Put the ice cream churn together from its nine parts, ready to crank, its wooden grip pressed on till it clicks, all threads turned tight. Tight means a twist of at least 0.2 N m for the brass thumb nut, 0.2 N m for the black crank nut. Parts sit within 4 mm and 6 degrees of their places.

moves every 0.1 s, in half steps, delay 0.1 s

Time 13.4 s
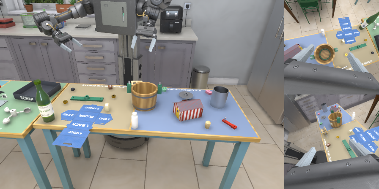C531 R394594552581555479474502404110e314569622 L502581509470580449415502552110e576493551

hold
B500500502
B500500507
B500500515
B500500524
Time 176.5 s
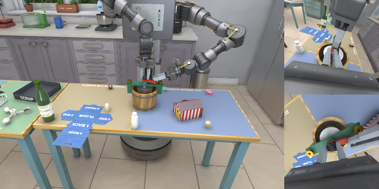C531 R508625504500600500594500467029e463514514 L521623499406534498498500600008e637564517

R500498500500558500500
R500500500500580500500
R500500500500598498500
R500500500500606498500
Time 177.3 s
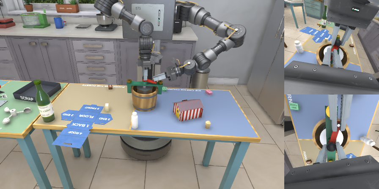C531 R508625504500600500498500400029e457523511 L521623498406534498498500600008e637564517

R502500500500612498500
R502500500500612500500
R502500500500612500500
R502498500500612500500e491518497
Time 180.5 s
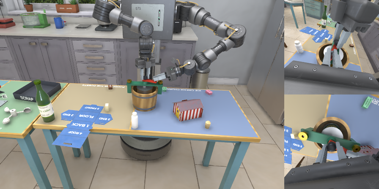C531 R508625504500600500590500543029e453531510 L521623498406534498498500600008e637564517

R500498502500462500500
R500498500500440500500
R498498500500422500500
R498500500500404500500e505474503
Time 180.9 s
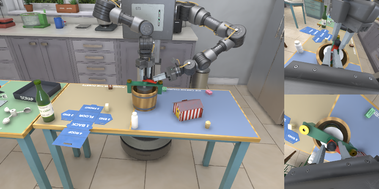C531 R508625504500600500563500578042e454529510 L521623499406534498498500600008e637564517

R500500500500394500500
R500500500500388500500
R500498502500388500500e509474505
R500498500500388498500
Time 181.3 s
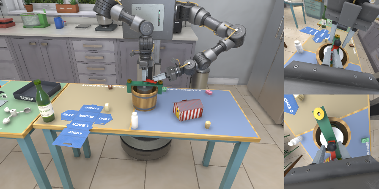C531 R508625504500600500501500600042e456524511 L521623499406534498498500600008e637564517

R500500500500390500500e511470506
R500500500500388500500
R500500500500386500500
R500500500500388500500e515474508
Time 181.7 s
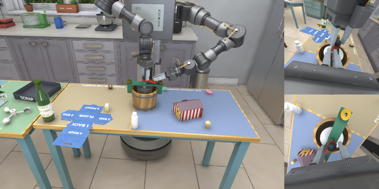C531 R508625504500600500424500565042e459519512 L521623499406534498498500600008e637564517

R498500500500390500500e513482506
R500498502500390500500e505490503
R500498500500388500500e496502499
R500500500500388500500
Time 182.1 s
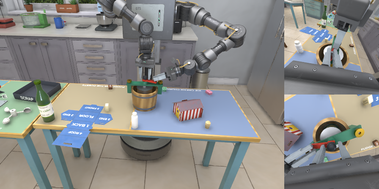C531 R508625504500600500400500503042e460517513 L521623499406534498498500600008e637564517

R500500500500388500500e504496501
R500500500500386500500e498500500
R500500500500388500500
R498500500500388500500e496504499
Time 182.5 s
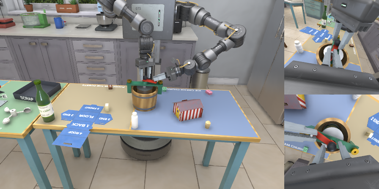C531 R508625504500600500427500432042e461516513 L521623499406534498498500600008e637564517

R500500500500388500500
R500500500500388498500e491504497
R500500500500388500500
R498500502500388500500e498506498
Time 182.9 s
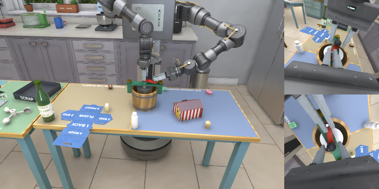C531 R508625504500600500495500400042e461516513 L521623498406534498498500600008e637564517

R500500500500388500500
R500500500500390500500e493508497
R500498500500390500500
R500500500500396500500
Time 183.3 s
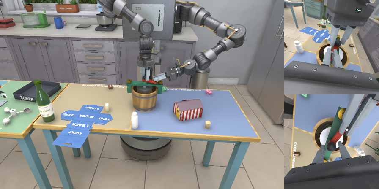C531 R508625504500600500565500424042e461517513 L521623498406534498498500600008e637564517

R500498500500406500485
R500500502500426500500
R500500500500450500500
R498500500500488500500
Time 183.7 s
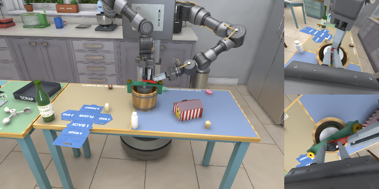C531 R508625504500600500595500468028e463514514 L521623499406534498498500600008e637564517

R500500500500524500500
R500500500500558500500
R500500500500580500500
R500500500500596500500
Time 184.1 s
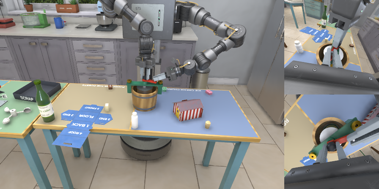C531 R508625504500600500575500433028e461516513 L521623498406534498498500600008e637564517

R500500500500606500500
R500500500500610500500
R500500500500610500500
R500500500500612498500
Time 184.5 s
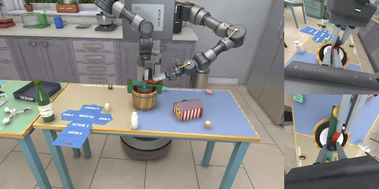C531 R508625504499600500518500402028e458521512 L521623498406534498498500600008e637564517

R500500500500612498500
R500500500500612500500
R500500500500612500500e493518497
R500500500500612500500
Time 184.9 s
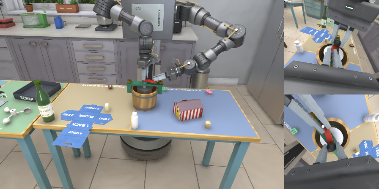C531 R508625504500600500444500417028e455526511 L521623498406534498498500600008e637564517

R500500500500612500500
R500500500500612500500
R500500500500612498500e491522497
R500500500500612498500e498500500
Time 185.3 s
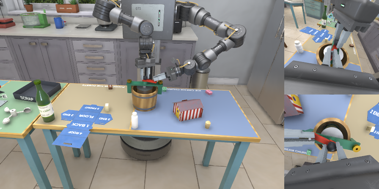C531 R508625504500600500401500489028e453531510 L521623498406534498498500600008e637564517

R500500500500608500490
R500500500500598500490
R502500500500586500490e500496500
R500500500500574500500
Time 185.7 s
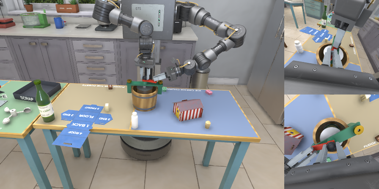C531 R508625504500600500411500546027e453531510 L521623498406534498498500600008e637564517

R500500500500568500500
R500500500500564498500
R500500500500562498500e498498500
R500500500500562500500e504484501
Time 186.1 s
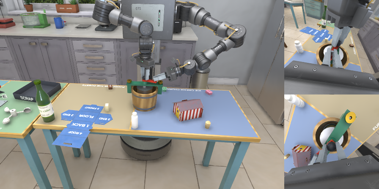C531 R508625504500600500441500581027e453532510 L521623498406534498498500600008e637564517

R500500500500562500500
R500500500498562500500
R500500500500562500500e500504500
R500500500500562500500e504488501
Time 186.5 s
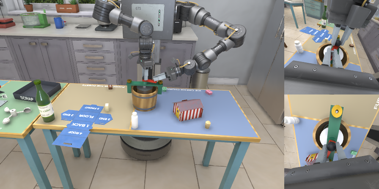C531 R508625504500600500480500598027e453532510 L521623499406534498498500600008e637564517

R500500500500560500500
R500500500500548500500
R500500500500536500500
R500500500500522500500
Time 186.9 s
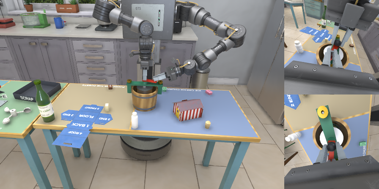C531 R508625504500600500514500599027e453531510 L521623499406534498498500600008e637564517

hold
hold
hold
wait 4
R500502500500482500514
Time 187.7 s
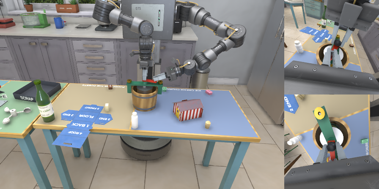C531 R508625504500600500518500598027e453532510 L521623499406534498498500600008e637564517

R500502500500460500500e504486501
R500502500500436498500
R498500500500416500500
R498498500500400500500
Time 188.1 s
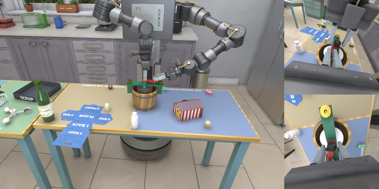C531 R508626504500600500487500599041e454529510 L521623499406534498498500600008e637564517

R500498500500390500500e511472504
R500500500500384500500
R500500500500382500500
R500500500500382500500e513472506
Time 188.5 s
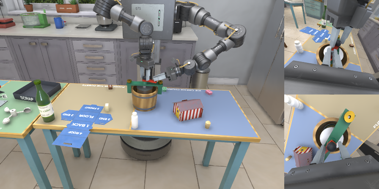C531 R508625504500600500422500563041e457524511 L521623499406534498498500600008e637564517

R500498500500382498500
R500500502500384498500
R498500502500384500500e520470509
R498500500500382500500
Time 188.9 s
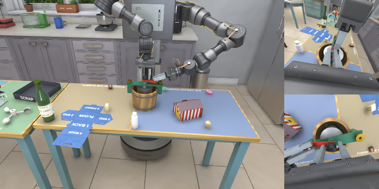C531 R508626504500600500401500487041e460518513 L521623498406534498498500600008e637564517

R500498500500382500500e507490503
R500500500500382500500
R500500500500382500500e498506498
R500500498500382500500
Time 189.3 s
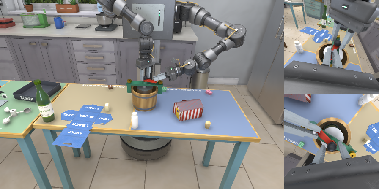C531 R508625504500600500442500419041e461517513 L521623499406534498498500600008e637564517

R500500500500384498500e496504499
R500498500500384500500e496500499
R500500502500382500500e493506497
R500500500500382500500
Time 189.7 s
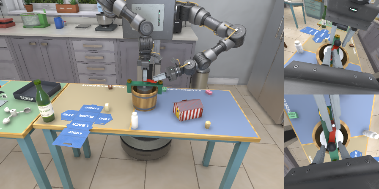C531 R508625504500600500529500404041e461517513 L521623499406534498498500600008e637564517

R498500500500384500500e498500500
R500498500500392500500
R500500500500404500485
R500500500500422500500
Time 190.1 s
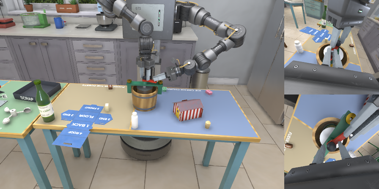C531 R508625504500600500582500443041e462516514 L521623499406534498498500600008e637564517

R500500500500446500500
R500500500500486500500
R500500500500524500500
R500500500500558500500
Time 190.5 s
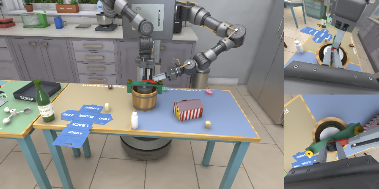C531 R508625504500600500594500467028e462515514 L521623499406534498498500600008e637564517

R500500500500580500500
R500500500500598500500
R500500500500606498500
R500500500500610498500
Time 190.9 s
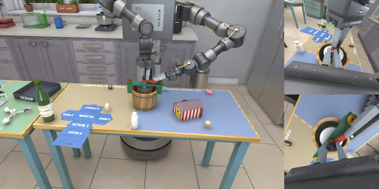C531 R508625504500600500561500421028e459519512 L521623498406534498498500600008e637564517

R500500500500610500500
R500500500500612500500
R500500500500612500500
R500500500500612500500
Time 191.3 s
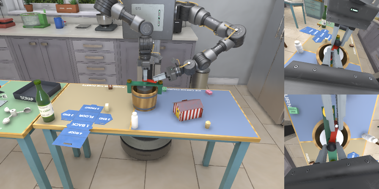C531 R508626504500600500489500401028e456525511 L521623498406534498498500600008e637564517

R500500500500612500500e493518497
R500500500500612500500
R500500500500612500500
R500500500500612500497
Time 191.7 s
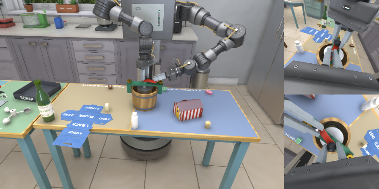C531 R508625504500600500423500436029e454529510 L521623498406534498498500600008e637564517

R500500500500612500500e496512499
R500500500500612500500e500500500
R500500500500610500490
R500500502500600500500e500502500
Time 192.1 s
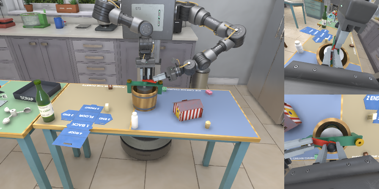C531 R508625503500600500400500508028e453531510 L521623498406534498498500600009e637564517

R500500502500588500500e500496500
R502500502500574500500
R502500502500568500500
R502500502500566500500e500498500
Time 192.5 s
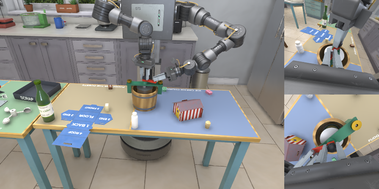C531 R508626504500600500420500560027e453532510 L521623498406534498498500600009e636564517

R502500500500566500500e504488501
R502500498500566500500
R502500498498566500500
R504500497498566500500e498510498
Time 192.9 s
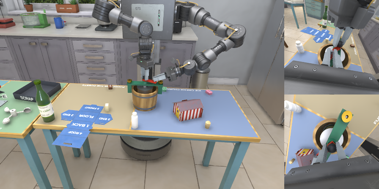C531 R508626504500600500458499591028e453531510 L521623498406534497497501600009e637564517

R506500497498566498500e504490501
R508500497498566498500
R505500495498564498500
R505500493500554498500
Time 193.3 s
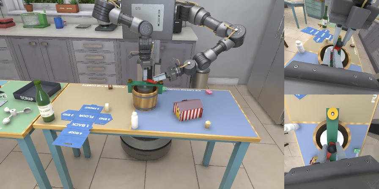C531 R508626505500600501498499600028e453531510 L521623497406535497497501600010e637564517

R505500491498542498500
R507500491498526498500
hold
hold
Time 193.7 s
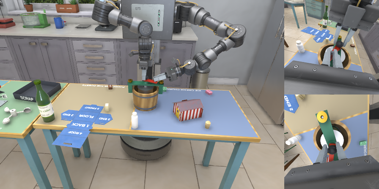C531 R508626505500600501517499599027e453533510 L521623498406535497497500600009e637564518

hold
hold
R503500495498482498514e504488501
R503500495498462498500
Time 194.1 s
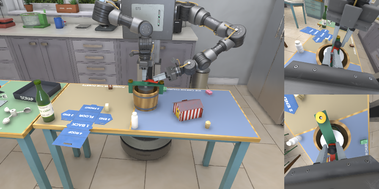C531 R508626504500600501514499599027e453532510 L521623499406534498498500600008e637564517

R505500495498436498500
R502500498498416500500
R500500500500398500500
R498498502500388500500e511472504
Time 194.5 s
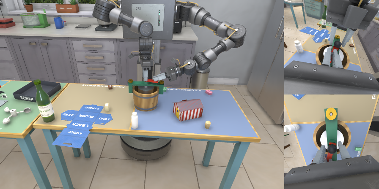C531 R508626503500600500470500595041e454529510 L521623498406534498498500600008e637564517

R500498500500384500500
R500498500500384500500
R502500500500384500500e515472506
R500500500500384498500
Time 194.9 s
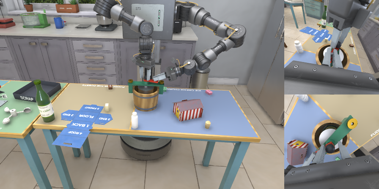C531 R508626504500600500407500536041e457523511 L521623499406534498498500600008e637564517

R498500500500382500500
R498500502500384500500
R498500502500384500500e520470509
R498498502500384500500e511480506
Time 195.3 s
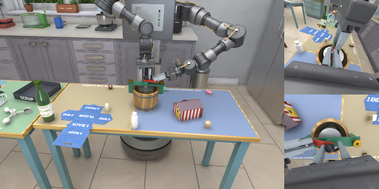C531 R509626503500600500406500467041e460518513 L521623499406534498498500600008e637564517

R498498502500382500500
R500500500500382500500e500500500
R500500498500384500500e498502498
R500500500500384500500e493508497
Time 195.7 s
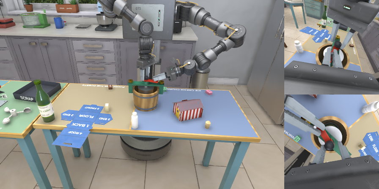C531 R508626504500600500468500405041e461517513 L521623499406534498498500600008e637564517

R500500500500382500500
R500500500500382500500e500502500
R500498500500382500500e500500500
R498500500500386500500e496504499
